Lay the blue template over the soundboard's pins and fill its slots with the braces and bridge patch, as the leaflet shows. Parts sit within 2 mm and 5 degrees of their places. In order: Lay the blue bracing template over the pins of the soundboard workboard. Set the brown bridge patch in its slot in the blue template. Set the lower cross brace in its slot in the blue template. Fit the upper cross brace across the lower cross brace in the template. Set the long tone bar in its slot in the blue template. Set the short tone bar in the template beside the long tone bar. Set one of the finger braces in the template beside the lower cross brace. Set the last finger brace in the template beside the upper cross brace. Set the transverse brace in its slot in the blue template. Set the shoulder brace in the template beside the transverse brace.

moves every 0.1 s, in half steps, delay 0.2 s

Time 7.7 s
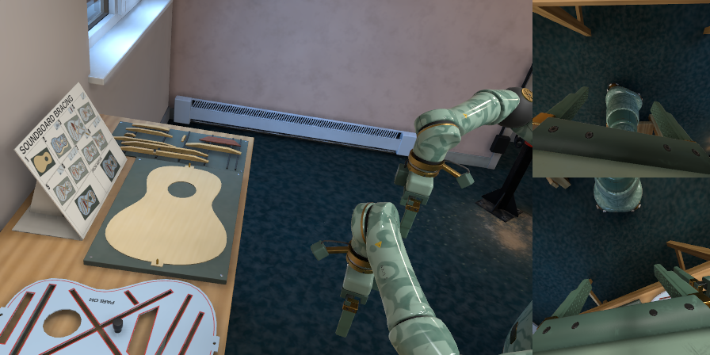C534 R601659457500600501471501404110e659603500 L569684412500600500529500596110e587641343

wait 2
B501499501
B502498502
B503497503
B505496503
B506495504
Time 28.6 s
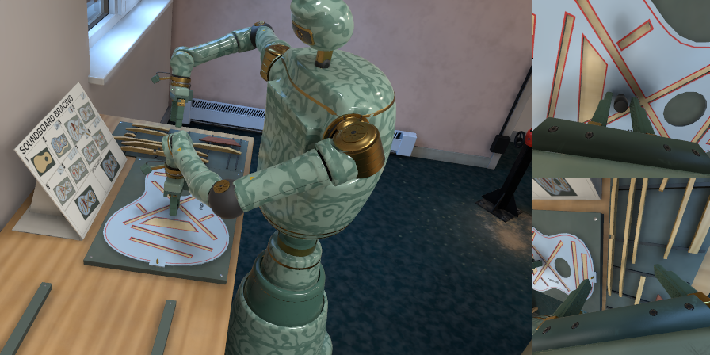C534 R455713630499594467472532591110e519638673 L468732535500600500505500600050e506671474

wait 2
R510502506502502502460 L500488500
R521508515506506502460 L500472500
R539514528512512499460 L500444500
R558522539518516497500 L500424498
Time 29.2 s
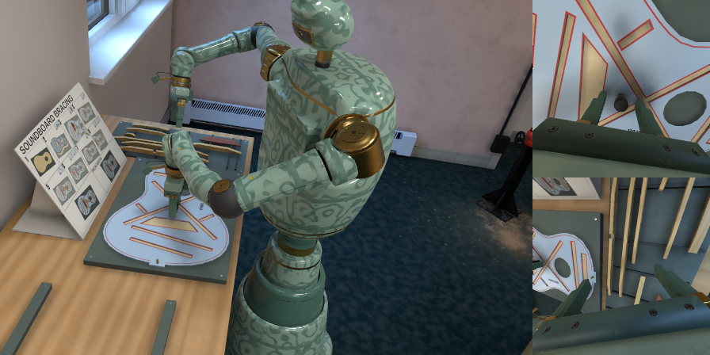C534 R456714631498595468473531591090e521638674 L468731535500600500505500600050e505669473

R576530553522520497500e570496505 L502422490502500500500
R587534562524524495500e578492503 L501434476504502500500
R585532558524524495500e568486499 L500454448508504500500
R576528553524522493500e554484498 L498472420510506498500
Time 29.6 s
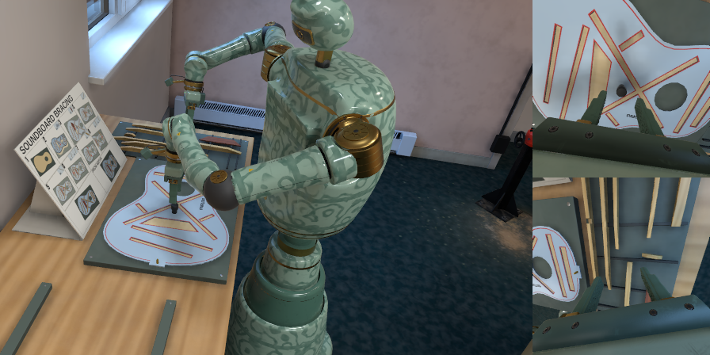C534 R469719640496598481486518597066e535637675 L468716534499600501505499600050e502661468

R562522541518518493500e540490496 L500484398514508497500
R549518532514514493500e528494497 L501486388516508497500
R535512522510510496500e518496497 L501484382516508497500
R523508515506506498500e508496498 L501484380516510497500
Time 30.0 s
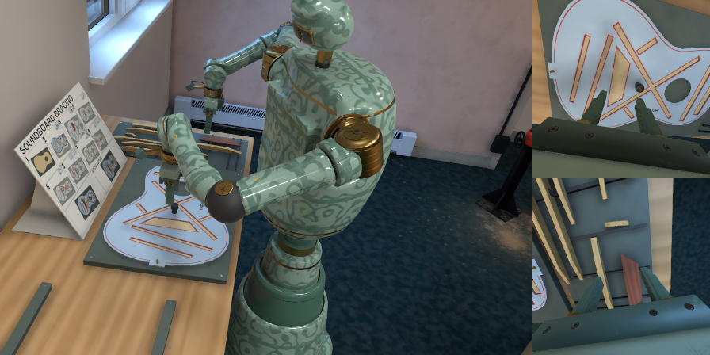C534 R485725650499600496502504600066e545634674 L467710516500600510510490599050e510661448

L501486380516510495500
R502500502 L501484380516510495500
L499484382516508495500
L501484382518508495500e548494456
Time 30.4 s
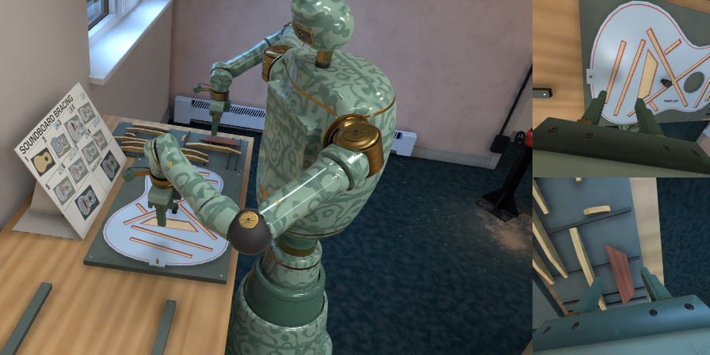C534 R489727653500600500506500600066e547634673 L467706490503598522517478596050e523661431

L501482382516510495500e539492466
L501482382516510495500e529486473
L501484388514508495500e517482481
L501486396514508495500
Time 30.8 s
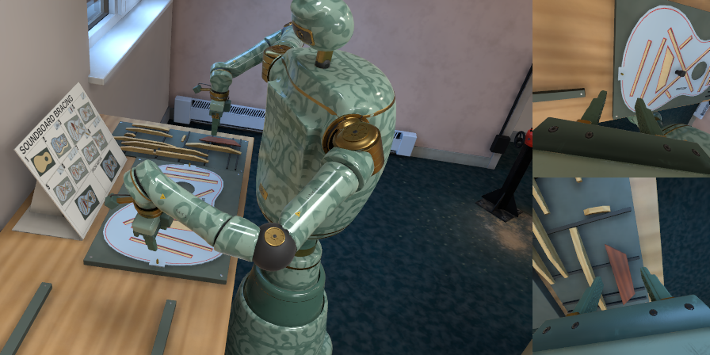C534 R489727653500600500505500600066e546634674 L467702464509594534523465591050e531659423

L500488414510506498500
L501490434508504498500
L500492456504504498500
L501496472502502498500
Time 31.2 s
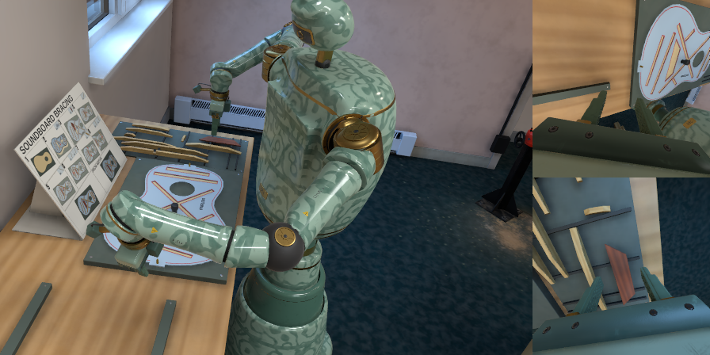C534 R489727653500600500505500600066e546634674 L467700444513590542527456586050e532655421

hold
hold
hold
hold
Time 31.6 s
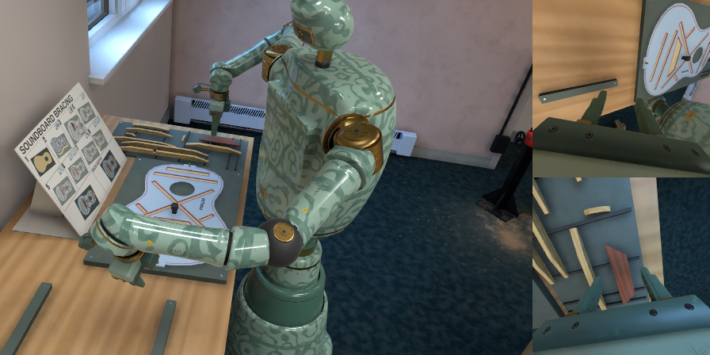C534 R489727653500600500505500600066e546634674 L467699438515589544527454584050e531654421

R504510500500500500480
R504524498
R504536498500498500500 L500498500
R502542500
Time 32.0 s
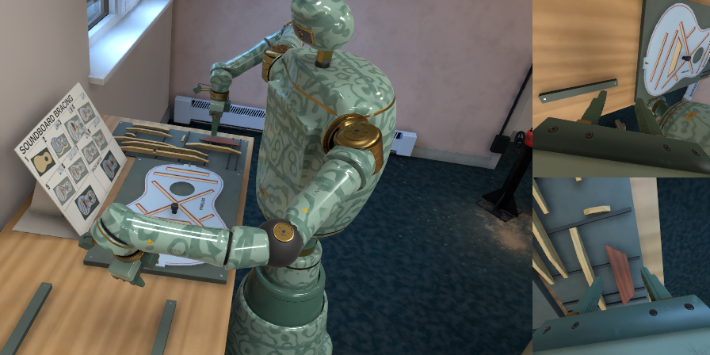C534 R489728653500600500505500600066e545634674 L467699438515589544527454585050e531654421

R502536500
R502522500e496514500
R502510500
hold
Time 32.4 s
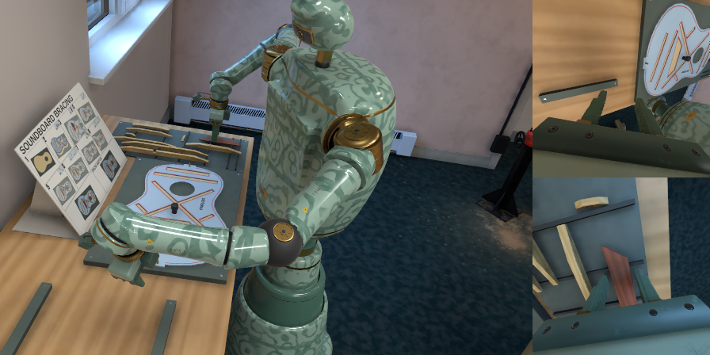C534 R489736652501600500504500600046e542637674 L467699439515589544527454585050e531654421

hold
hold
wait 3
R500500500500500500460
R500500500500500500460
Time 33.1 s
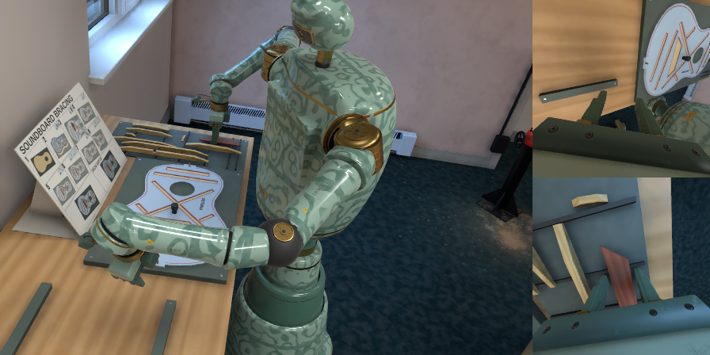C534 R489737652500600500504500600046e542638674 L467699438515589544527454585050e531654421

R500500500500500500460
hold
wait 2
R502498500500500500465
hold
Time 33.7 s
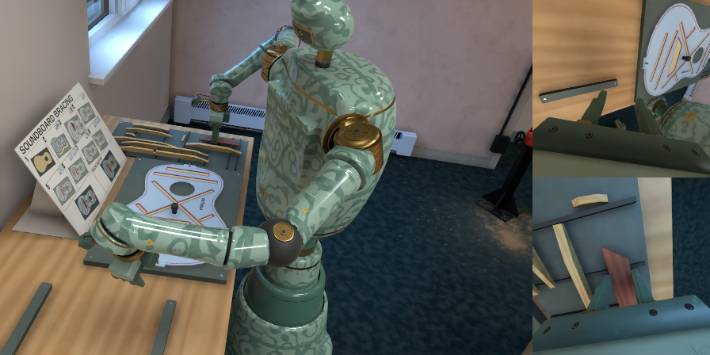C534 R489737652500600500505500600035e542638674 L467699438515589544527454585050e531654421

hold
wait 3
R500486500
R500468500
R500448498
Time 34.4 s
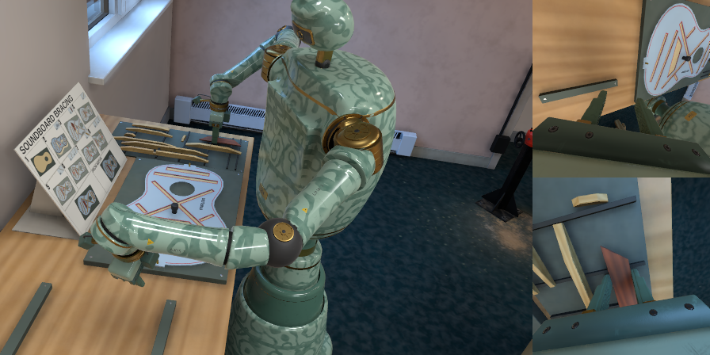C534 R489736652500600500505500600035e543637674 L467699439515589544527454585050e531654421

R498438492
R493452470
R486474447500500500500e478504503
R474490417502500500500e444520506
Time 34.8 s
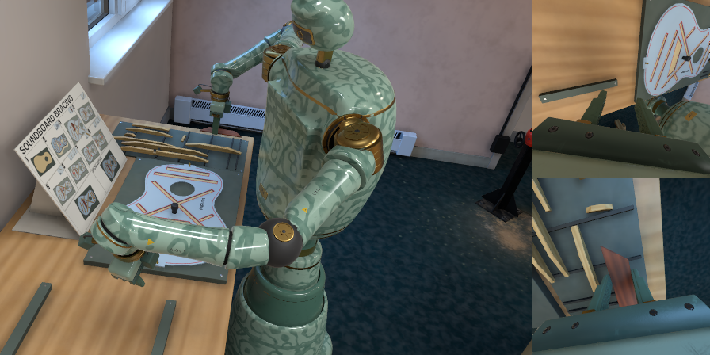C534 R489725650500600500505500600035e546632674 L467699438515589544527454585050e531654421

R467496391e408524506 L500500500
R463498380
R462498376
R464500371
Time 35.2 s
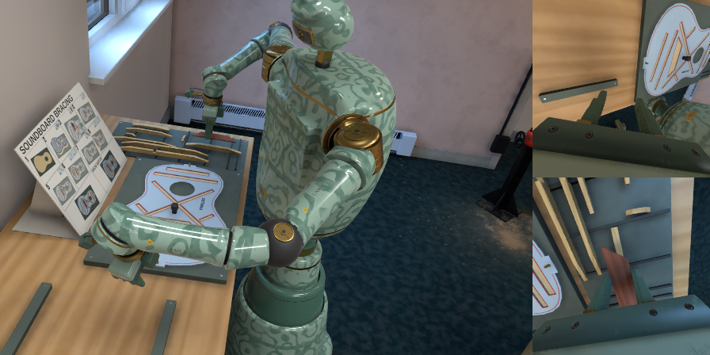C534 R482723629500600501505499600035e527637675 L467699438515589544527454585050e531654421

R466500371500500500500
R468498371
R472498373
R476500371
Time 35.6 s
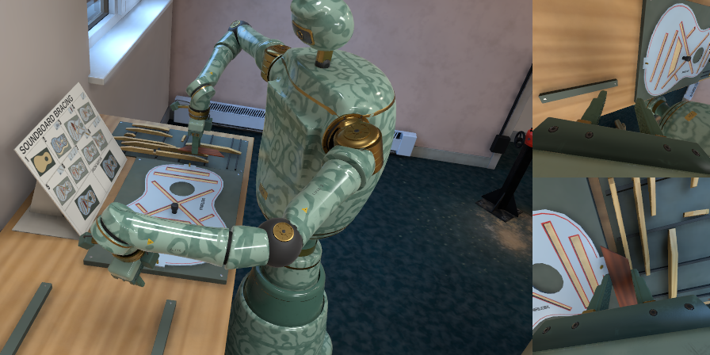C534 R474724602500600503505497600035e492638663 L466699438515589544527454585050e531654421

R478500369500498500500
R480498369
R484498369
R488498368e440510373
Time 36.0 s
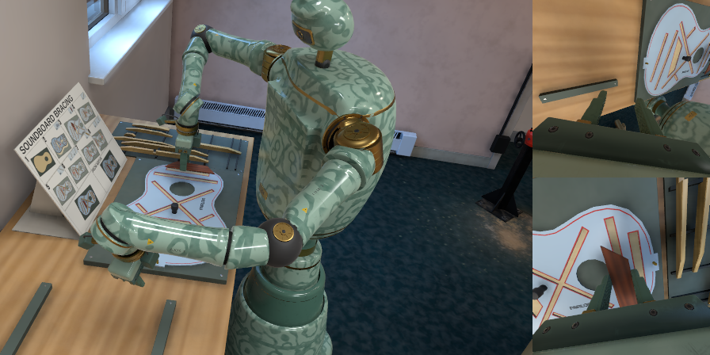C534 R468724575500600504504496600035e467640639 L466699438515589544527454585050e531654421

R490498370e454508370
R490498370500500500500
R490500372
R493500384
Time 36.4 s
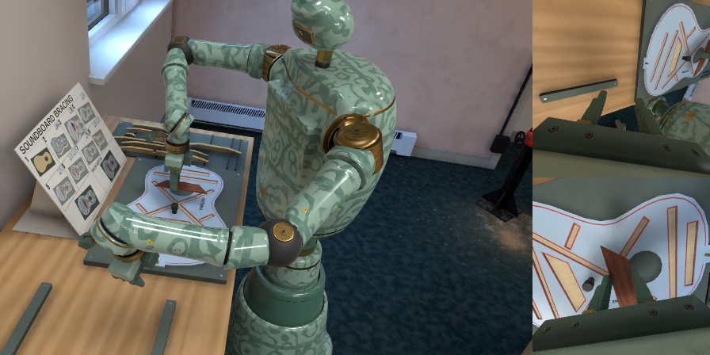C534 R465724547500600505504495600035e456642611 L467699438515589544527454585050e531654421

R494504402
R495520430
R496536458
R497536480
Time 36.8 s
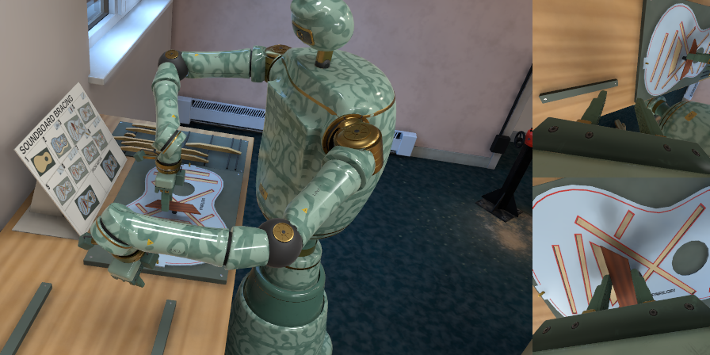C534 R464725527500600505504495600035e455644594 L467699438515589544527454585050e531654421

R498528494
R498514500
hold
hold
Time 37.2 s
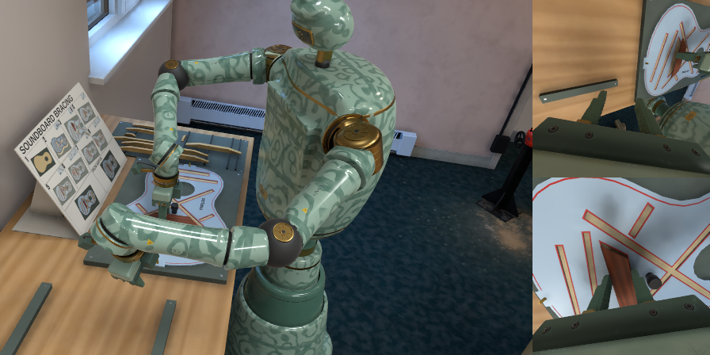C534 R463732523500600504504496600035e456650587 L467699438515589544527454585050e531654421

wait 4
R500504502502500500500
R498510502
R500512500
R500508498
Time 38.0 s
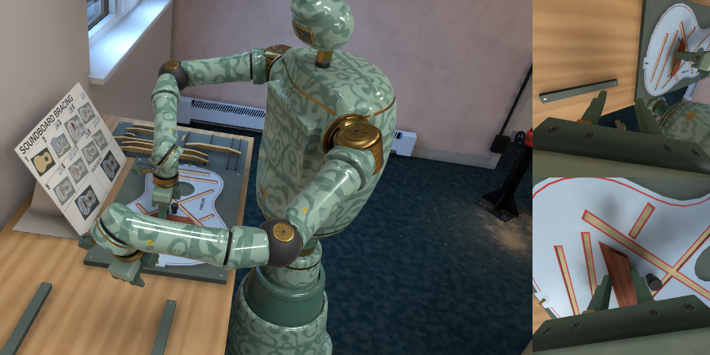C534 R463732523500600505504495600035e456650587 L467699438515589544527454585050e531654421

R500506500
hold
R502502498
R502500496
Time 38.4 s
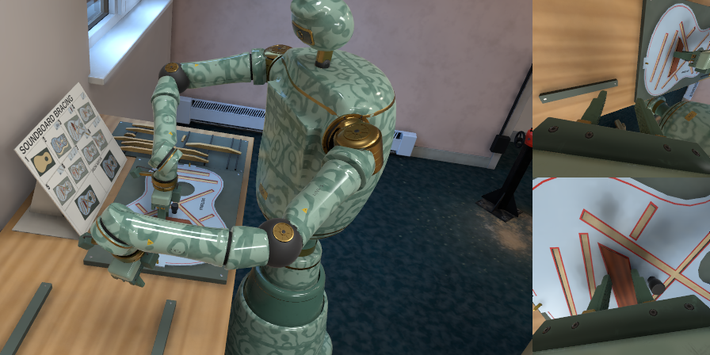C534 R463734523500600505504495600035e457651587 L467699438515589544527454585050e531654421

R502502496498500500500
R500502500496500500500
R500502502494500500500
R500502502494500500500
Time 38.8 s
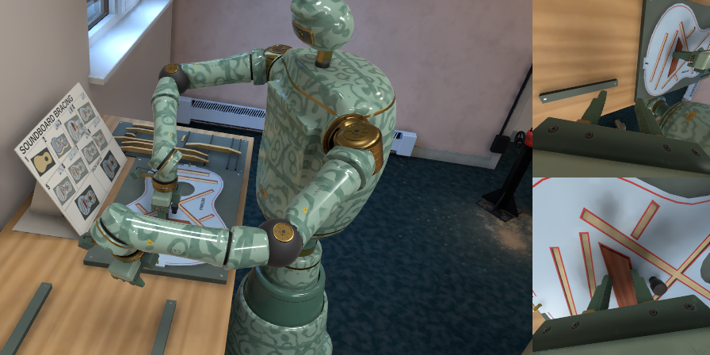C534 R463735522500600504504496600035e457652587 L467699438515589544527454585050e531654421

hold
hold
hold
hold
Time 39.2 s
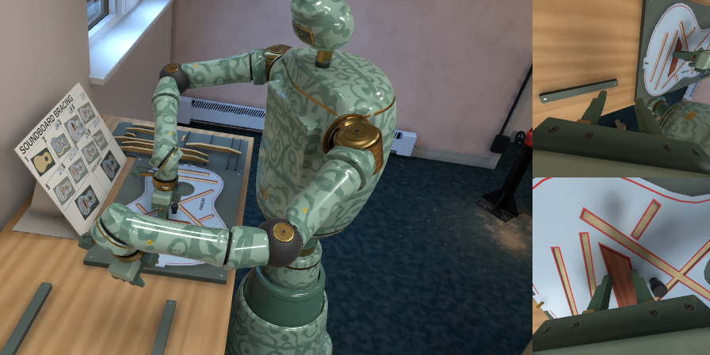C534 R463735522500600501504499600035e457652589 L467699438515589544527454585050e531654421

hold
R500502502500500500510
R500502502500500500508
hold
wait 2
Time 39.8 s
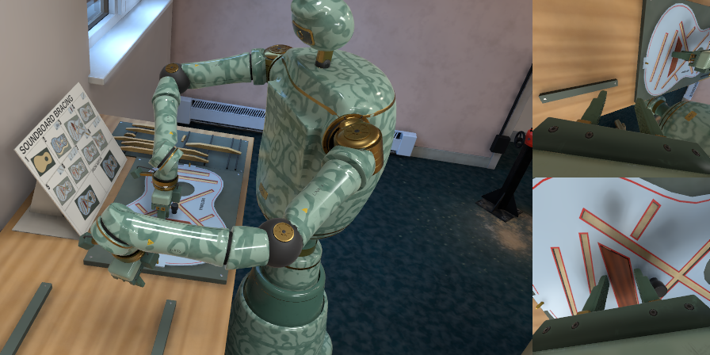C534 R463735523500600501504499600043e457653589 L467699438515589544527454585050e531654421

hold
R500488500
R500472500
R500454502
R498448510
R492462534
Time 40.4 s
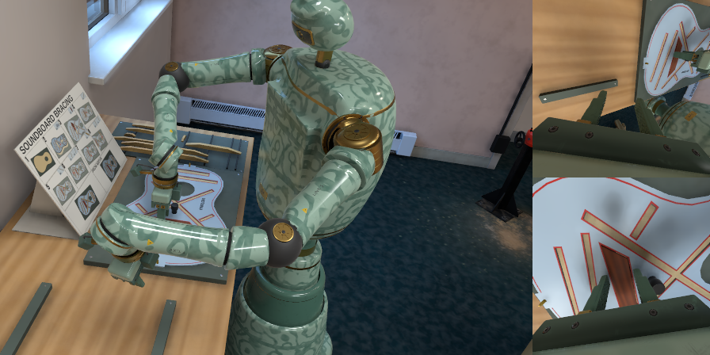C534 R463733523500600501504499600043e456651589 L466699438515589544527454585050e531654421

R483484561
R476494589
R469496609
R465498620e515478609
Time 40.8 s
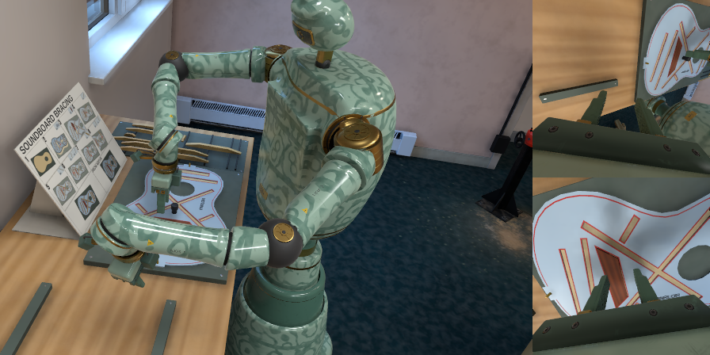C534 R461725530500600500504500600043e455645597 L467699438515589544527454584050e531654421

R465498624502500500500e523476609
R463496620e531478603
R457498622
R453498620
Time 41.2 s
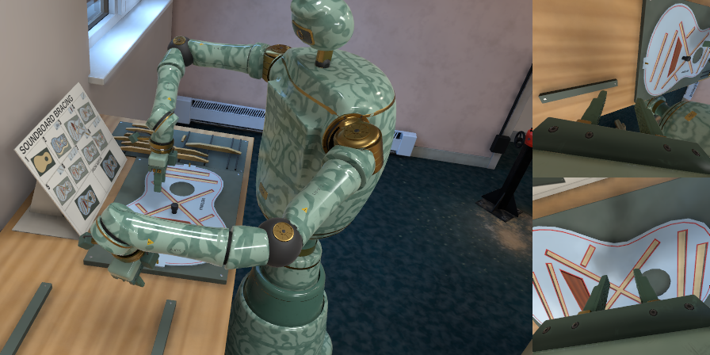C534 R453724558500600501504499600043e460640626 L467699438515589544527454585050e531654421

R451498618
R447498616
R445496613
R441496611
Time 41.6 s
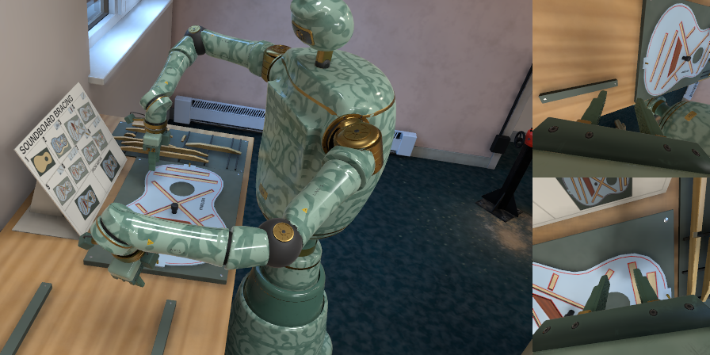C534 R443724583500600500504500600043e471638645 L467699438515589544527454585050e531654421

R439498609
R441498607
R444498599e513492513
R454498582
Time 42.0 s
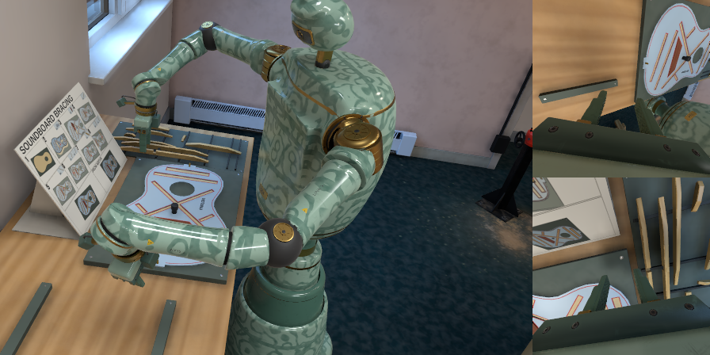C534 R431723607500600501504499600043e478637653 L467699438515589544527454585050e531654421

R461496566500500500500
R476498545
R485498527
hold
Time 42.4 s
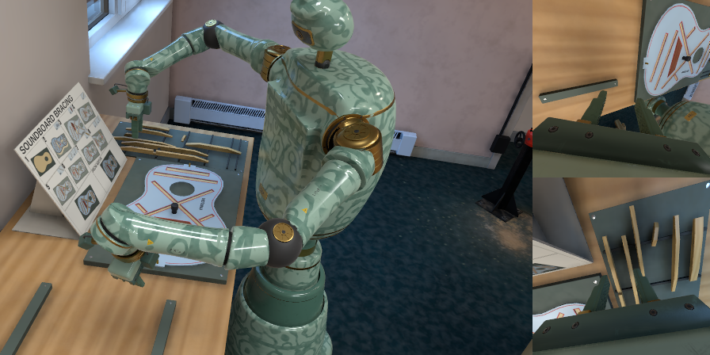C534 R422723624501600500504500600043e479637654 L467699438515589544527454585050e531654421

R498498502
hold
hold
hold
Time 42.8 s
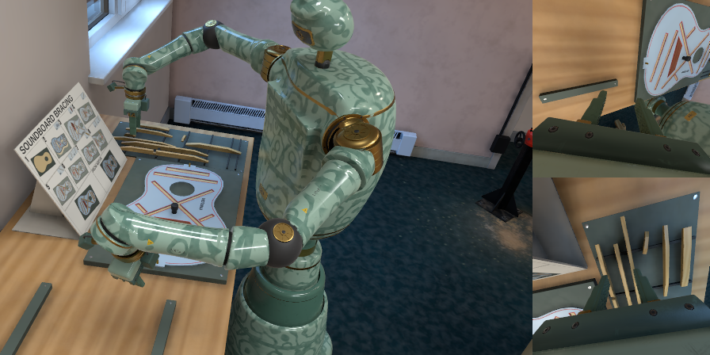C534 R420723626501600501504499600043e479637654 L467699438515589544527454585050e531654421

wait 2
R512504493500500500476
R525510487
R545516476
R561522467
R565524465
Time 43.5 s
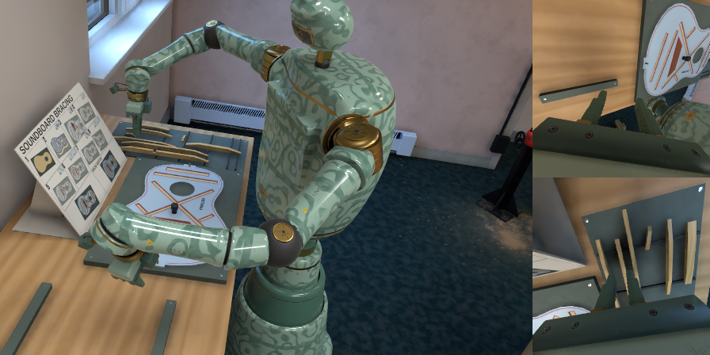C534 R426725623501600501504499600019e481637655 L466699438515589544527454585050e531654421

R563526467
R545532476
R523536487500500500500
R510532496
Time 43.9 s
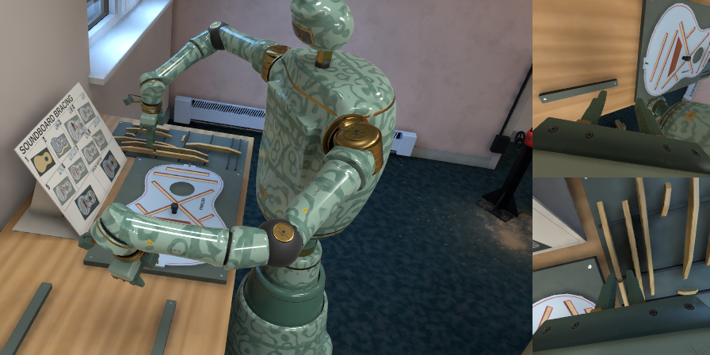C534 R438731616501600501504499600019e483639657 L467699438515589544527454585050e531654421

R504522498
R502510500
hold
hold
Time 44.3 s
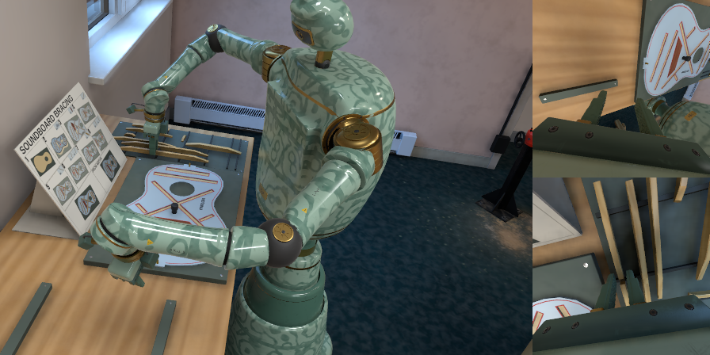C534 R439736615501600501504499600019e482640656 L467699438515589544527454585050e531654421

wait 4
R500498500500500500481
hold
hold
hold
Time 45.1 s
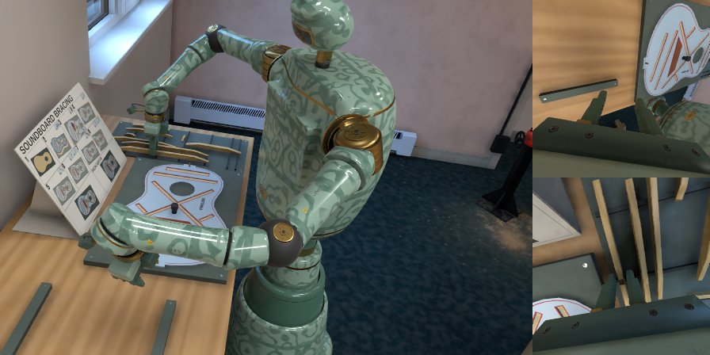C534 R439736616501600501504499600008e482640656 L467699438515589544527454585050e531654421

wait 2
R502488500
R502472500
R502452500
R502438496500502500500
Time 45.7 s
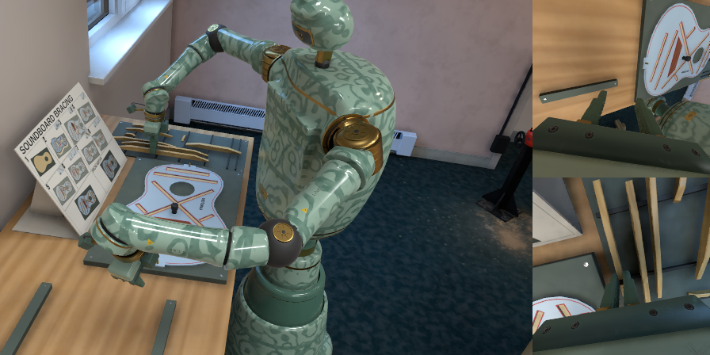C534 R439735615501600501504499600008e482640656 L466699438515589544527454585050e531654421

R511448485500508500500
R521468473500514500500
R536486452498522498500
R547496434496532498500
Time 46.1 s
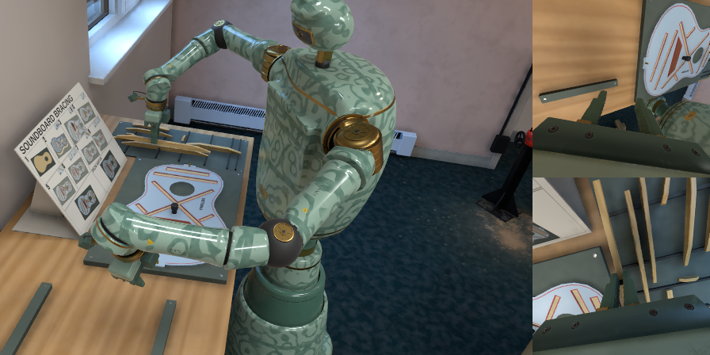C534 R441723612500600501510499600008e486637660 L467699438515589544527454585050e531654421

R558500415494540500500e477500481
R562500403492542500500
R557500393492540500500
R551500388492538500500
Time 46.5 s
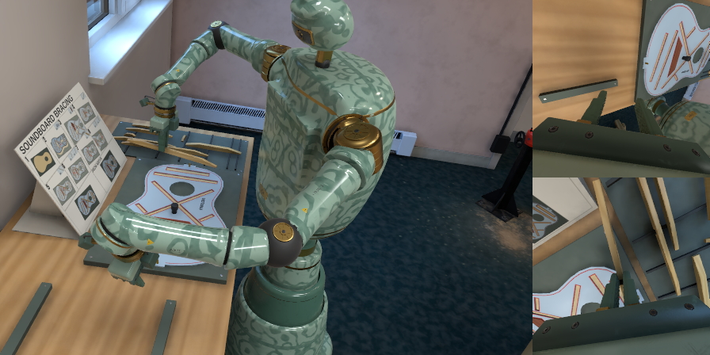C534 R452723595499600497536503593008e481638656 L467699438515589544527454585050e531654421

R543500384492534502500
R537498382492530502500e441522423
R535498382492528502500e442522410
R531498389492526504500e450522408
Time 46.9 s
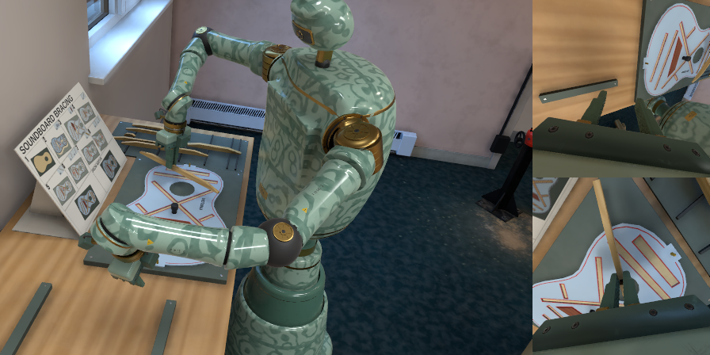C534 R460723574497600493556507582008e473641646 L467699438515589544527454585050e531654422

R528500403492522504500e462524416
R523504421494518502500e475524429
R516518443496512502500e486528447
R508530466496508502500e494526464
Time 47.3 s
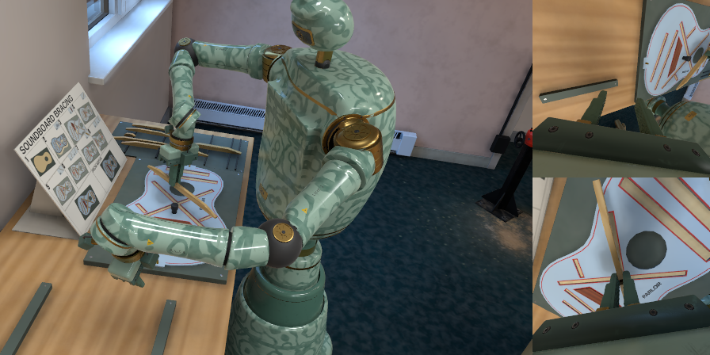C534 R467723549493599490571512569008e460647623 L467699438515589544527454585050e531654421

R505532484
R502522496
R500512502
hold
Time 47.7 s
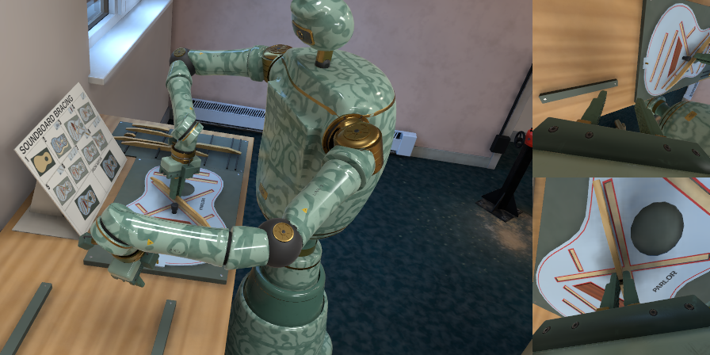C534 R468729545491599488573514567008e459652618 L467699438515589544527454585050e531654421

hold
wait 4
R506506504
R510510508
R508510508
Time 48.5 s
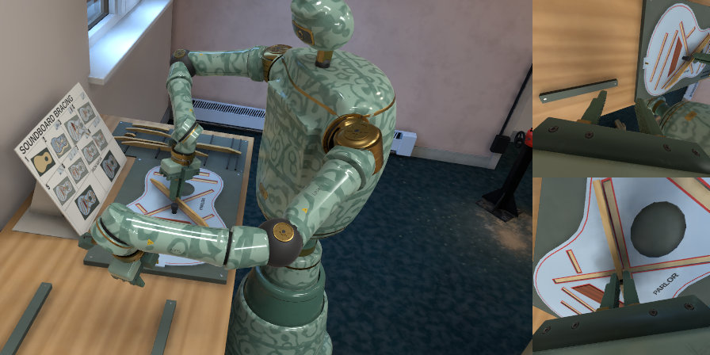C534 R468730545491599488573514567008e460652619 L467699438515589544527454585050e531654421

R504508506498500498500
R502506502
R502504502
R502504502
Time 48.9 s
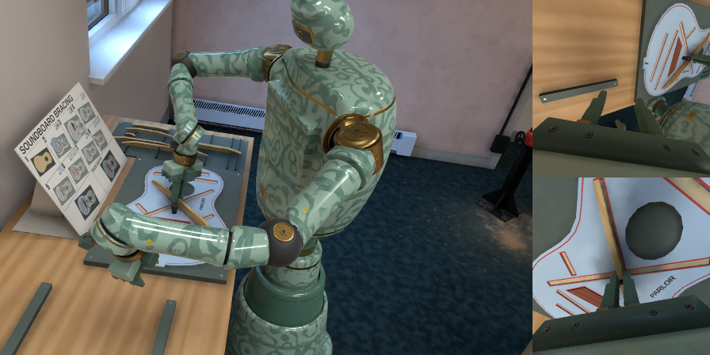C534 R469732546492599488573514566008e460654620 L467699438515589544527454585050e531654421

R502502504502500498500
R498502506513500487500
R496502504521500477500
R498502498517500483500
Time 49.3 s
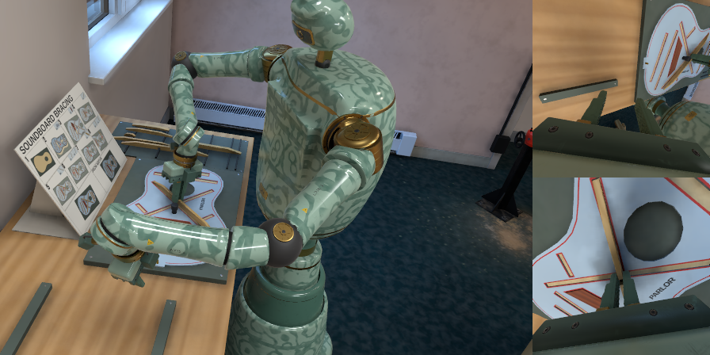C534 R470733547494599489573512567008e460653618 L467699438515589544527454585050e531654421

R500504498508500496500
R500504500502498504500
R500504500502500504500
R502504500502500502500
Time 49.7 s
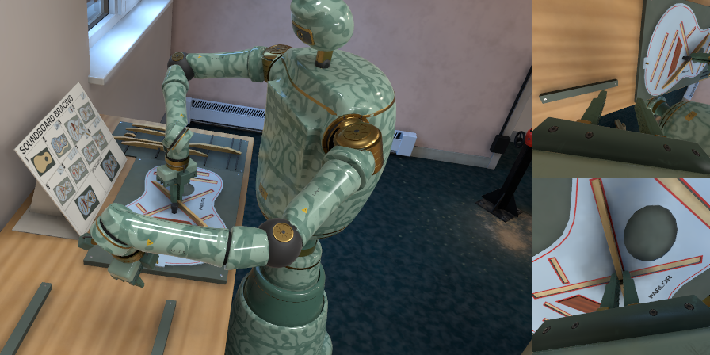C534 R469734547503600500574498567008e459653614 L467699438515589544527454585050e531654421

R502502500502500502500
R502502500
R502502498
hold
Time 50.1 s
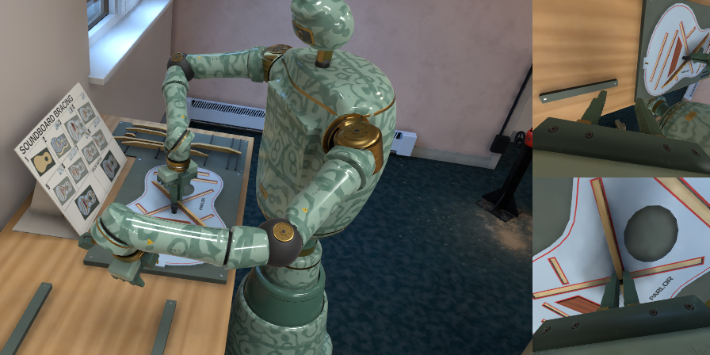C534 R469734547501600501574498568008e458653613 L467699438515589544527454585050e531654421

hold
hold
R500500500
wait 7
R500500500500500500510
R500500500500500500507
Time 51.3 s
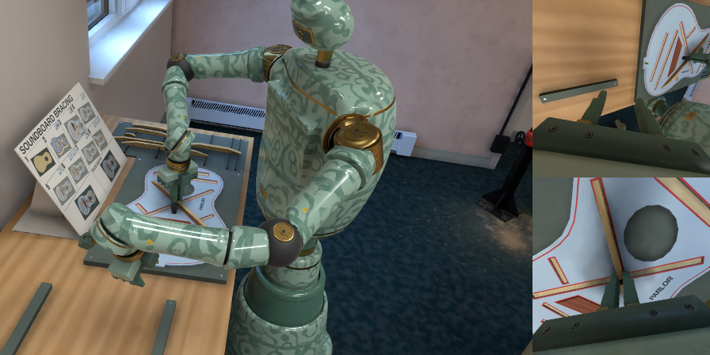C534 R469734547501600501574498568008e458653613 L467699438515589544527454585050e531654421

hold
hold
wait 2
R502486500 L500500500500500500472
R502472500
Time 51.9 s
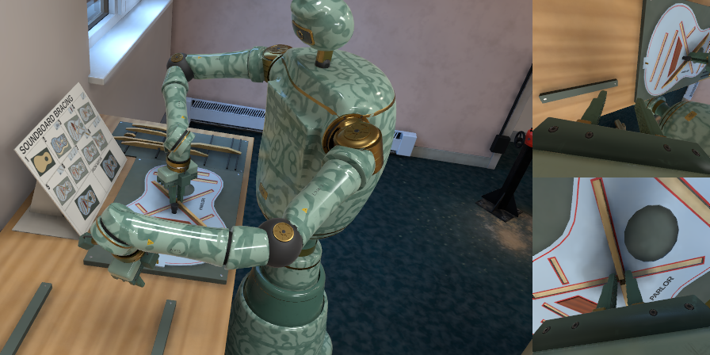C534 R469734547501600501574498568015e458653612 L467699438515589544527454585050e531654421

R500460502500498500500
R500454506500494500500 L502498500
R501466512502484500500
R503484520502470500500 L502498502
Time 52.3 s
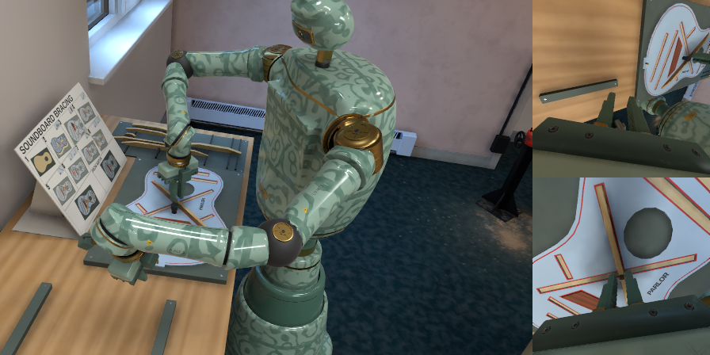C534 R469728547501600501573498568015e458649614 L466699438515589544527454585022e531654422

R501494530500458500500 L505502512498502500500
R500496536500448500500 L509504526496506502500
R502498540500444500500 L518508547492510504500
R502498538500444500500 L525512567488512505500
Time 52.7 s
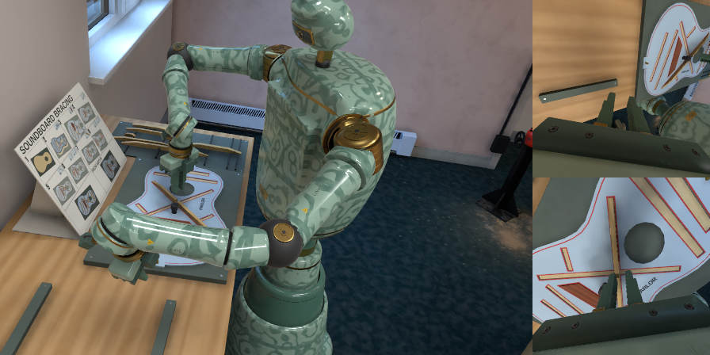C534 R469724552501600502554498584015e458644619 L467699440515589543528455585022e532655421

R502496540500444500500e507472532 L532518587486516505500
R502496540500444500500 L536518600486520507500
R502496540500442500500 L539520606484520507500
R502498538500442500500 L537520606484520509500
